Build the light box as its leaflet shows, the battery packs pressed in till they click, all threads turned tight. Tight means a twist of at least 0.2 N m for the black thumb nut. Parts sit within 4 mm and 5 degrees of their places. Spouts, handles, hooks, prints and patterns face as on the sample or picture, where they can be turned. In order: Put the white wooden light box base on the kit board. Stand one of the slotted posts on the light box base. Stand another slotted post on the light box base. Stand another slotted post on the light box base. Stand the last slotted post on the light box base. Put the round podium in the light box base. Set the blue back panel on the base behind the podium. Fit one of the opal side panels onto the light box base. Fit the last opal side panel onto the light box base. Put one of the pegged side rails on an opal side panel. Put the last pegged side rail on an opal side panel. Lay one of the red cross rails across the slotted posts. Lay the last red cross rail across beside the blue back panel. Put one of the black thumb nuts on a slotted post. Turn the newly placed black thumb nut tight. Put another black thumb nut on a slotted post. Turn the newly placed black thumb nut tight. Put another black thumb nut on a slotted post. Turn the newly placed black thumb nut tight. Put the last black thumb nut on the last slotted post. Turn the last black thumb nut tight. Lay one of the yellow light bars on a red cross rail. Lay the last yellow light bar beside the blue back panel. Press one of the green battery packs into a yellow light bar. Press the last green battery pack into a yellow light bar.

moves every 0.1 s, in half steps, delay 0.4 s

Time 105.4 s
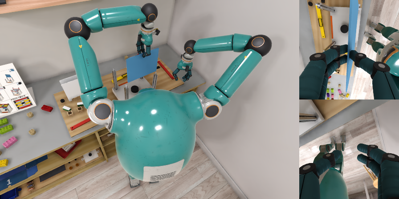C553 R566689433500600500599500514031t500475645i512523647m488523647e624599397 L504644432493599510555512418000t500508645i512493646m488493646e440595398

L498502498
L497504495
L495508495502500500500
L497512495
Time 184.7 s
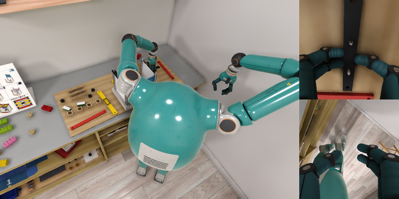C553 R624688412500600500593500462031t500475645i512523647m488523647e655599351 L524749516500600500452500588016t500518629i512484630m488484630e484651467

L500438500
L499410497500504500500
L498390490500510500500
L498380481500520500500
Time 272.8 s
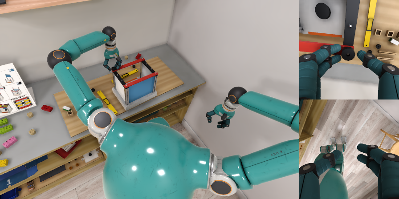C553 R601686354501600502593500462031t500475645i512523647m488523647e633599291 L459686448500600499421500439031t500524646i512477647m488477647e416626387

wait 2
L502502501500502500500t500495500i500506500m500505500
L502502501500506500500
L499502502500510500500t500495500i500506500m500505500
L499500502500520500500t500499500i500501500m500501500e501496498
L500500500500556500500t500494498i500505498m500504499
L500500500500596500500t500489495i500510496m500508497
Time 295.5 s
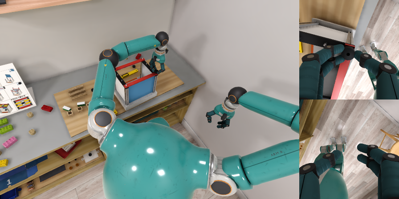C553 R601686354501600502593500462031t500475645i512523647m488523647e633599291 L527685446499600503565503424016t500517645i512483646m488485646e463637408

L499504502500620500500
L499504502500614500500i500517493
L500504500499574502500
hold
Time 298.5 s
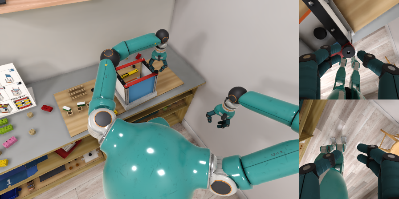C553 R601686354501600502593500462031t500475645i512523647m488523647e633599290 L528683446499600500600501503030t500524645i512477646m488477647e465636408

L497500501500382500500
L497500501501382498500
L498500499501382498500
L498500499500382500500
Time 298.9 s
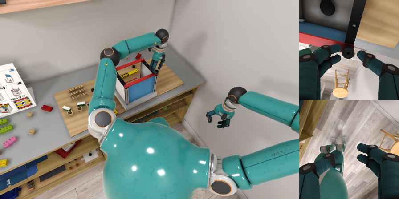C553 R601686354501600502592500462031t500475645i512523647m488523647e633600291 L528683447499600500570501571030t500524645i512477646m488477647e465634408

L498504499498382499500
L498506499498382499500
L496508498500382500500
L497508496500382500500
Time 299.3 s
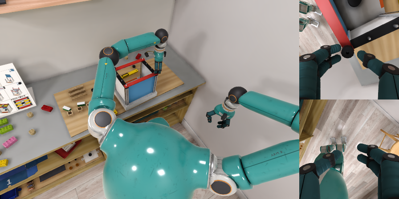C553 R601686354501600503593500462031t500475645i512523647m488523647e633599290 L527683447500600500480500598030t500524645i512477646m488477647e464633408

L499508497500380500500
L501506498500388500500e502488496
L501504498500430500500
L500502500500474500500
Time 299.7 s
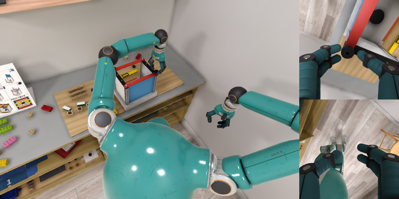C553 R601686354501600502592500462031t500475645i512523647m488523647e633600290 L527684447500600500413500549030t500524645i512477646m488477647e463632407

hold
hold
L502500501500502500500t500496500i500504500m500504500
L503500499500506500500i500505500m500505500
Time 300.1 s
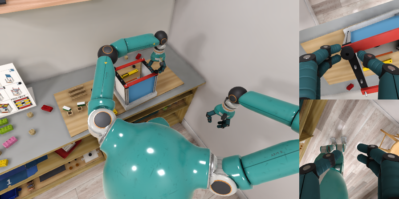C553 R601686354501600503593501462031t500475645i512523647m488523647e633599290 L527685446500600501403501478030t500524645i512477646m488477647e463630407

L503500499500510500500t500496500m500505500
L500500500500520500500t500496500i500505500m500505500
L499500502500556500500t500499500i500501500m500502500
L501500503500592500500t500492497i500506498m500506498
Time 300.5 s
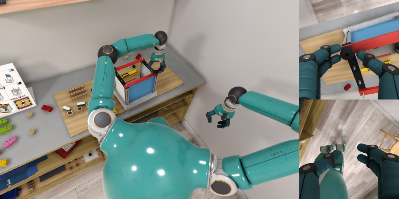C553 R601686354501600502593500462031t500475645i512523647m488523647e633599291 L527685446500600500403500476029t500524645i512477646m488477647e463631407

L501500503500610500500t500485494i500512496m500511496
L501500503500612500500t500482492i500515494m500513494
L502500501500614500500t500484493m500512495
L502498501500614500500t500483493i500514495m500513495
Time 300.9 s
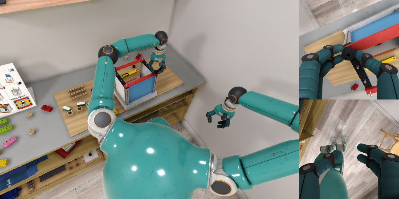C553 R601686354501600502593500462031t500475645i512523647m488523647e633599291 L527685446500600500401500489021t500520645i512482647m488482647e463631407

L502498501500614500500
L502498501500612500500
L503498499500614500500
L503500499501614498500
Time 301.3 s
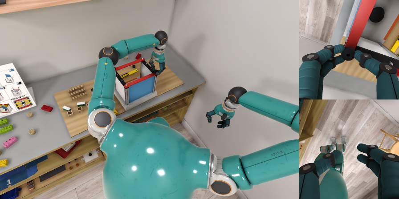C553 R601686354501600502592500462031t500475645i512523647m488523647e633599291 L527686447500600500429500571015t500517644i512484646m488485645e464633407

L503500499501614498500
L503498499500614500500
L503498499500614500500
L501500498500612500500
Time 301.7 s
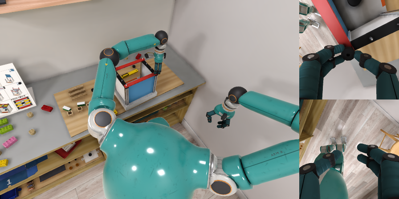C553 R601686354501600502593500462031t500475645i512523647m488523647e633599290 L527686447500600499504501600015t500517644i512484646m488485646e465635408

L501500498501612498500
L501498498501614498500
L499498497500614500500
L499500497500614500500
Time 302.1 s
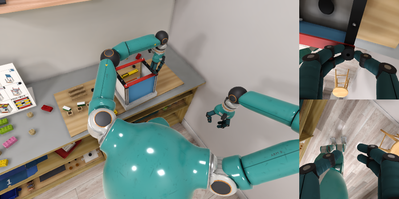C553 R601686354501600502593500462031t500475645i512523647m488523647e633599291 L528686447500600499577501564015t500517644i512484646m488485646e465637408

L501500498500614500500
L499498497501614498500
L498498499501614498500
L498500499500612500500
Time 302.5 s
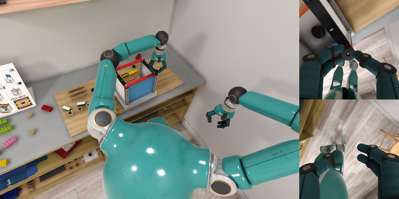C553 R601686354501600502593500462031t500475645i512523647m488523647e633599291 L528686446500600499599500486015t500517644i512484646m488485646e465638408

L498500499500612500500
L498500499500614500500
L498498499500614500500
L499498502500614500500
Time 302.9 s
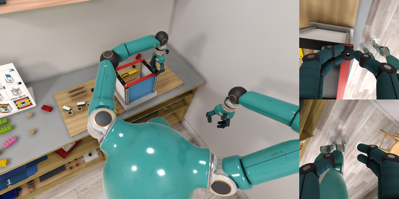C553 R601686354501600502593500462031t500475645i512523647m488523647e633599291 L528686446500600500556500417015t500517644i512484646m488485646e464639409

L499500502500614500500
L499500502500606500500
L500498500500566500500
L500498500500526500500
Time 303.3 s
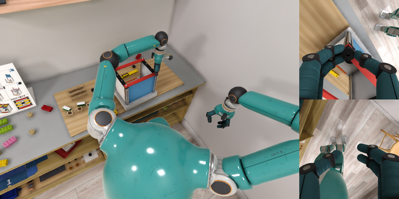C553 R601686354501600503593500462031t500475645i512523647m488523647e633599291 L527686446500600500487500401015t500517644i512484646m488485646e464640409

hold
hold
L500500500500496500500t500488495i500511496m500509497
L500498500500488500500t500496499i500504499m500503499
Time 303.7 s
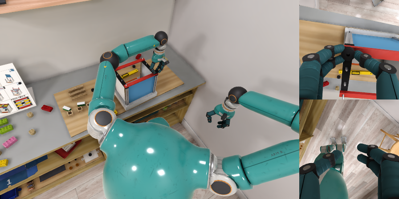C553 R601686354501600502593500462031t500475645i512523647m488523647e633599291 L527686446500600500420500440015t500517644i512484646m488485646e464641409

L501498498500472500500t500501500i500499500m500499500
L501496498500452500500t500502500i500498500m500498500e501488498
L501492498500422500500t500503500i500497500m500497500
L500488500500396500500t500503500i500496500m500496500
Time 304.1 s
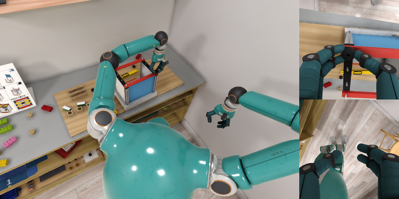C553 R601686354501600502593500462031t500475645i512523647m488523647e633599291 L527686446500600500419500442015t500517644i512484646m488485646e464641409

L500492500500384500500t500503500
L503492499500380500500i500497500
L503494499500380500500t500502500m500498500
L502496501500382500500i500498500m500498500
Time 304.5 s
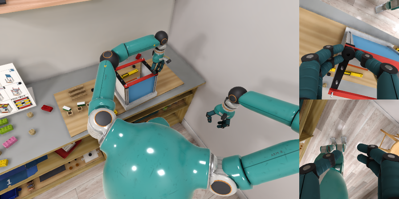C553 R601686354501600503593500462031t500475645i512523647m488523647e633599290 L527685446500600500444500417021t500520645i512481647m488482646e464639408

L502500501500382500500t500501500
L502500501500380500500t500501500m500498500
L501500503500380500500
L501500503500380500500
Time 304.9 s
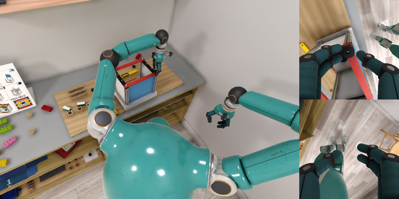C553 R601686354501600502593500462031t500475645i512523647m488523647e633599291 L528683446500600500527500404027t500523645i512478647m488479646e464638408

L499500502500380500500
L499500502500382500500
L499498502500382500500
L499498502500380500500
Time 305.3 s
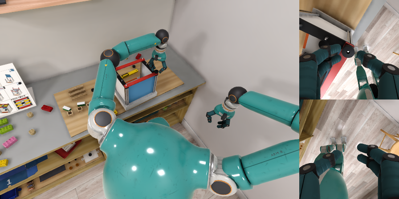C553 R601686354501600502593500462031t500475645i512523647m488523647e633599291 L528683446500600500591500459030t500524645i512477647m488477646e465637408

L499500502500380500500e499486497
L497500501500382500500
L497500501500382500500
L498500499500380500500
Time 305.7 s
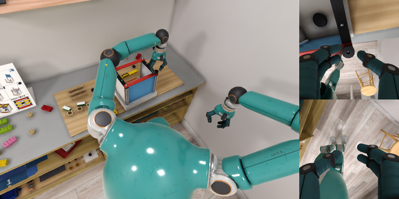C553 R601686354501600502593500462031t500475645i512523647m488523647e633599291 L528683446500600500590500544030t500524645i512477647m488476646e465636408

L498500499500380500500
L498500499500382500500
L498502499500382500500
L498504499500380500500
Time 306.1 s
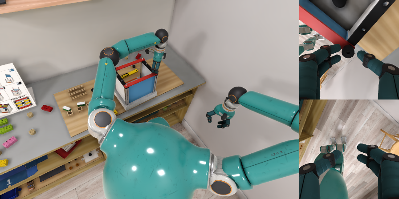C553 R601686354501600502593500462031t500475645i512523647m488523647e633599291 L527683447500600500524500597030t500524645i512477647m488476646e465634407

L498508499499380502500
L498508499500380500500
L499508497500380500500
L499506497500390500500
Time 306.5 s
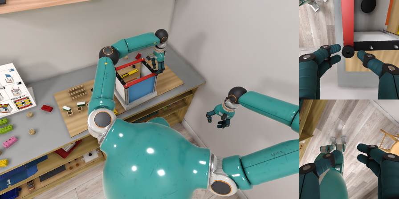C553 R601686354501600502593500462031t500475645i512523647m488523647e633599291 L527683447500600500441500581030t500524645i512477647m488476646e464632407

L501504498500430500500
hold
L500500500500496500500
hold
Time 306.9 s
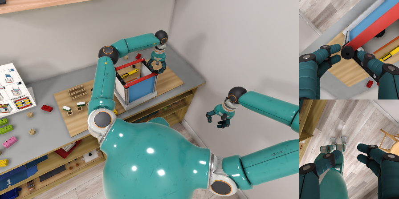C553 R601686354501600502593500462031t500475645i512523647m488523647e633599291 L527685446500600500400500506030t500524645i512477647m488476646e464631407

Lt500497500i500504500m500503500
L499500502500502500500t500496500i500505500m500504500
L499502502500506500500i500505500
L499502502500510500500t500496500i500505500m500504500
L500500500500520500500t500496500m500504500
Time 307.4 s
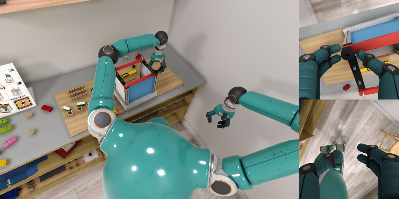C553 R601686354501600502593500462031t500475645i512523647m488523647e633599291 L527685446500600500403500475030t500524645i512477647m488476646e464631407

L500500500500556500500t500499500i500501500m500501500
L500500500500592500500t500494498i500506498m500503499
L501500503500608500500t500488495i500511496m500508497
L501500503500612500500t500483492i500515494m500513495
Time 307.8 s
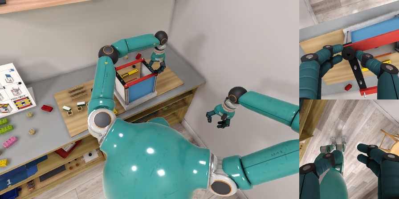C553 R601686354501600502593500462031t500475645i512523647m488523647e633599291 L527685446500600500402500479022t500520645i512481647m488480646e464631407

L501500503500614500500t500484493
L502500501500614500500t500484493i500515494m500513495
L502498501500614500500m500512496
L502498501500614500500
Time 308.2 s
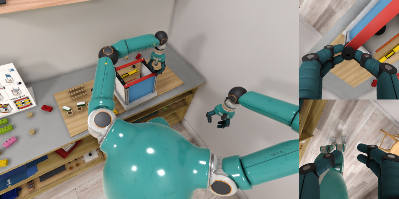C553 R601686354501600502593500462031t500475645i512523647m488523647e633599291 L527686447500600500406500535018t500518645i512483646m488483646e464633407

L503500499500614500500
L503500499501614498500e500500500
L503498499501614498500
L503498499502612501500
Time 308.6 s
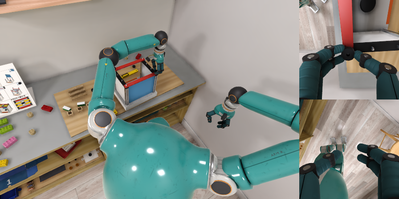C553 R601686354501600503593500462031t500475645i512523647m488523647e633599290 L527686447500600500453500588016t500517644i512484646m488484645e464635408

L503500499502614501500
L501500498500614500500
L501498498500614500500
L501500498500614500500
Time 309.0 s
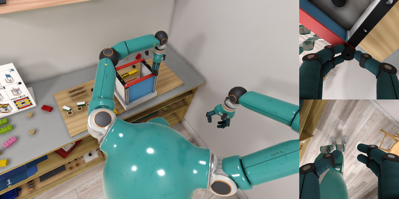C553 R601686354501600503593500462031t500475645i512523647m488523647e633599290 L527686447501600500544500590016t500517644i512484646m488484645e464635408

L501500498500614500500
L499498497500612500500
L499498497500612500500
L498500499501614498500
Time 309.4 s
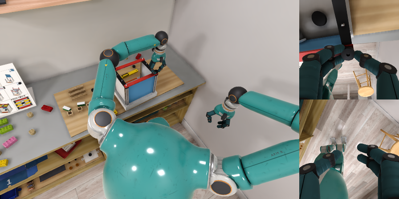C553 R601686354501600502593500462031t500475645i512523647m488523647e633599291 L528686446500600500596500528015t500517644i512484646m488484645e464637408

L498500499501614498500
L498500499500614500500
L498500499500614500500
L498500499500614500500
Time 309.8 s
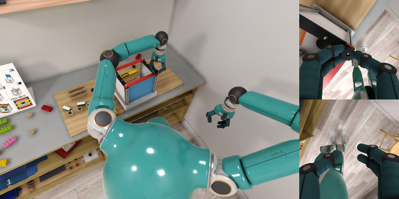C553 R601686354501600502593500462031t500475645i512523647m488523647e633599291 L528686446500600500590500457015t500517644i512484646m488484645e464638408

L497498501502614501500
L499498502502614501500
L500500500500614500500
L500500500500606500500
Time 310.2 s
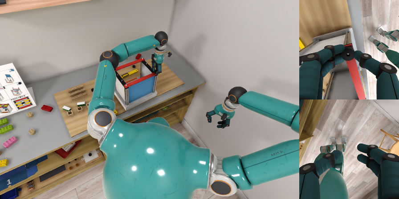C553 R601686354501600503593500462031t500475645i512523647m488523647e633599290 L527686446500600500529500404015t500517644i512484646m488484645e464639408

L500498500500566500500
L500498500500524500500
hold
hold
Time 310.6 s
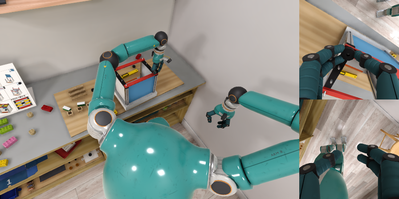C553 R601686354501600502593500462031t500475645i512523647m488523647e633599291 L527686446500600500440500420015t500517644i512484646m488484645e464640409

L500500500500498500500t500488495i500511496m500509497
L500498500500490500500t500496499i500504499m500503499
L500498500500472500500t500501500i500499500m500499500
L500496500500452500500t500502500i500498500m500498500
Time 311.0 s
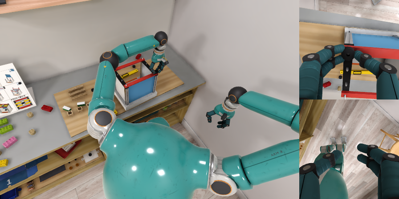C553 R601686354501600502593500462031t500475645i512523647m488523647e633599291 L527686446500600500419500441015t500517644i512484646m488484645e463641409

L501492498500422500500t500503500i500497500m500497500
L501490498500396500500t500503500i500497500m500497500
L500490500500384500500i500497500e501484498
L502492501500382500500i500497500m500498500
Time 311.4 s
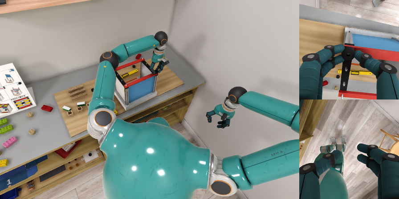C553 R601686354501600503593500462031t500475645i512523647m488523647e633599290 L527686446500600500425500434018t500518645i512483646m488483646e464641409

L502494501500380500500t500502500m500498500
L503498499500380500500i500498500m500497500
L502500501500382500500t500502500
L502500501500382500500t500502501i500499500m500498501
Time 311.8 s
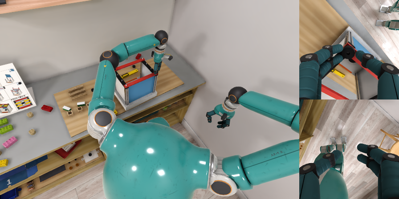C553 R601686354501600502593500462031t500475645i512523647m488523647e633599291 L527684446500600500484500401024t500521645i512480646m488480646e464639408

L502500501500380500500
L501500503500380500500
L501500503500382500500
L499500502500382500500
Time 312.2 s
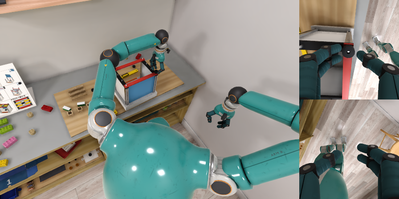C553 R601686354501600502593500462031t500475645i512523647m488523647e633599291 L528683446499600500566500424029t500523645i512477646m488477646e465637408

L499500502500382500500
L499500502500380500500
L497500501500380500500
L497500501500382500500e496486498
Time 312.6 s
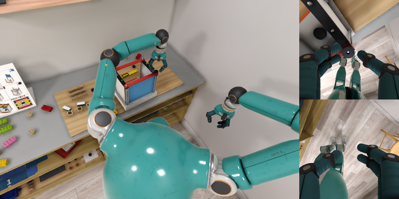C553 R601686354501600502593500462031t500475645i512523647m488523647e633599291 L528683446500600500600500502031t500525646i512477646m488476647e465636408

L497500501500382500500
L498500499500380500500
L500498500500380500500
L498500499500382500500
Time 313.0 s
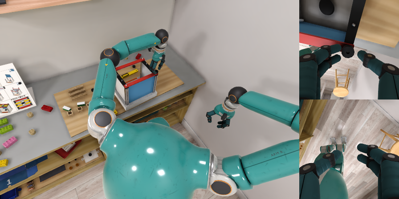C553 R601686354501600502593500462031t500475645i512523647m488523647e633599291 L528683447500600499571500571031t500525646i512477646m488476647e465635408

L498504499500382500500
L498506499500382500500
L498506499500382500500
L498508499500380500500
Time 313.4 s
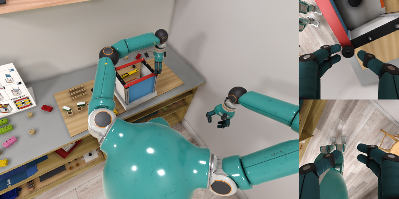C553 R601686354501600502592500462031t500475645i512523647m488523647e633599290 L527683447500600500480500598031t500525646i512477646m488476647e464633407

L499508497498380499500
L501506498498390499500
L500504500500430500500
L500502500500472500500
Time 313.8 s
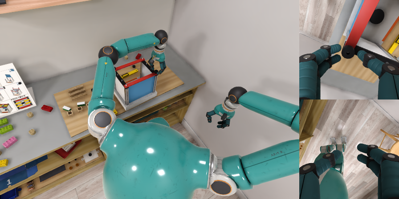C553 R601686354501600502593500462031t500475645i512523647m488523647e633599291 L527684447500600500418500558031t500525646i512477646m488476647e464632407

hold
hold
L498500499500504500500t500495500i500504500m500505500
L498500499500506500500i500505500m500506500
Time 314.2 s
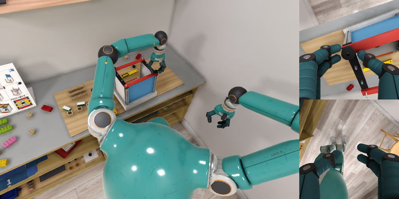C553 R601686354501600502593500462031t500475645i512523647m488523647e633599290 L527686446500600500403500477031t500525646i512477646m488476647e463631407

L500500500500510500500t500494500
L500500500500520500500t500495500i500505500m500505500
L500500500499556502500t500496499i500503499m500503499
L500500500500592500500t500491496i500507497m500507497
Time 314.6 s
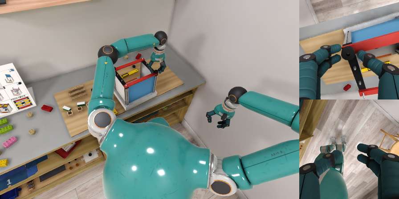C553 R601686354501600502593500462031t500475645i512523647m488523647e633599291 L527686446500600500403500475031t500525646i512477646m488476647e463631407

L501502503500610500500t500490496i500508497m500507497
L501500503500612500500t500489495i500508497m500508497
L502498501500614500500i500509497
L502498501500614500500t500487495i500510497m500510497
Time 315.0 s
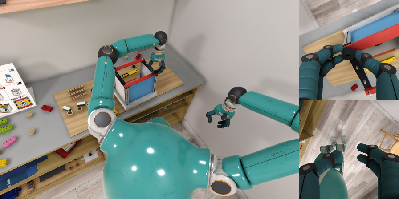C553 R601686354501600502593500462031t500475645i512523647m488523647e633599290 L527686446500600500400500496019t500519646i512481647m488483647e463631407

L502498501500614500500i500511496
L502498501500614500500
L502498501500614500500m500511496e503500499
L503500499500614500500t500486494i500511496
